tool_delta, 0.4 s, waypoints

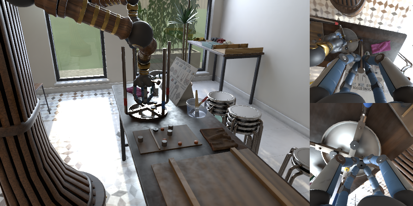R -64 584 1359, 0 100 -1, -98 -1 -19, 24, tips 0 -21 178, 22 0 178, 0 22 178, -22 0 178. L -138 262 1531, 0 100 0, -94 0 34, 13, tips 0 16 179, 17 0 179, 1 -17 180, -17 0 179. Base. Camera 685, 0 40 92, 100 -1 0

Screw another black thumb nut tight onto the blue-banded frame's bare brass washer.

R433495491500499447485t500512493i480500489m500481489r520498489 L500500500500500500487t500489494i485500490m499518490r517501490 B500500500
